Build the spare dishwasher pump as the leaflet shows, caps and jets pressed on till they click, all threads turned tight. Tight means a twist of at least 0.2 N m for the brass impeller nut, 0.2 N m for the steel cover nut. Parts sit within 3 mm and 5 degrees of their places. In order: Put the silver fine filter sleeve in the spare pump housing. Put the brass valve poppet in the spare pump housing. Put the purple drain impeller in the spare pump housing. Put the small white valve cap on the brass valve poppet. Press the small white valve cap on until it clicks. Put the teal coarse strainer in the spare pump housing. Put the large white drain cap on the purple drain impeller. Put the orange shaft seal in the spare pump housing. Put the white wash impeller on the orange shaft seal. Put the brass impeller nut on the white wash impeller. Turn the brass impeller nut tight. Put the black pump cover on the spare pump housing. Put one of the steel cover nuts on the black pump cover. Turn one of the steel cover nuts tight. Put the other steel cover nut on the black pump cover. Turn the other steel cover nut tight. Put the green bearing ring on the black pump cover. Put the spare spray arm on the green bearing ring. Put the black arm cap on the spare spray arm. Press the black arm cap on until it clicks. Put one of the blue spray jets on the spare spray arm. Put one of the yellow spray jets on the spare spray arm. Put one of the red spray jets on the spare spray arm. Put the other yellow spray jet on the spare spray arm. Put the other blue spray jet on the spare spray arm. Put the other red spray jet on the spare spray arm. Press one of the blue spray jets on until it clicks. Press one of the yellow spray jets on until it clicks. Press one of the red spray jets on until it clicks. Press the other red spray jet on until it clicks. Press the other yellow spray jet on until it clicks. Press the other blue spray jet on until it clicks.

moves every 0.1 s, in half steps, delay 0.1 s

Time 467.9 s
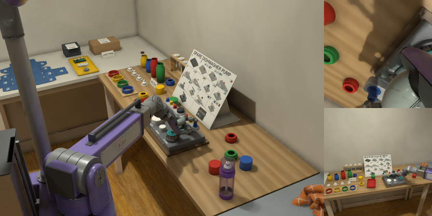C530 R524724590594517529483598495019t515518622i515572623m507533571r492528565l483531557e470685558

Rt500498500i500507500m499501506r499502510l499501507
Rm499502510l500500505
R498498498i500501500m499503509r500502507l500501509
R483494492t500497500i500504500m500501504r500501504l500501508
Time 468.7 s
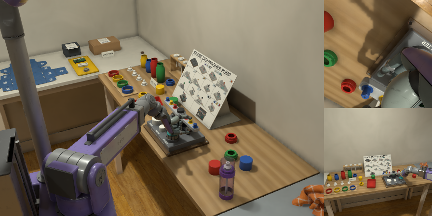C530 R515717587594517529483598495034t515511622i515585623m506535586r492531579l482532570e462680554

R475428491m500501501
R491452496
hold
R500494498
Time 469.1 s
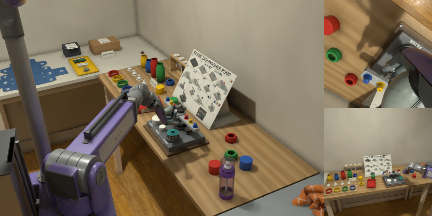C530 R511707586594518529483598495035t515510622i515585623m506536587r492532579l482532570e459671553

hold
hold
hold
hold
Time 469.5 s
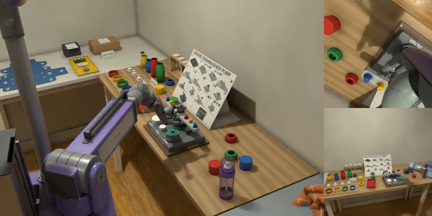C530 R511707586594517529483598495035t515510622i515585623m506536587r492532579l482532570e459671553

hold
hold
hold
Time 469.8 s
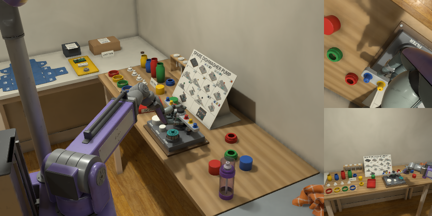C530 R511707586594517529483598495035t515510622i515585623m506536587r492532579l482532570e459671553

hold
hold
hold
hold
R500498498
done
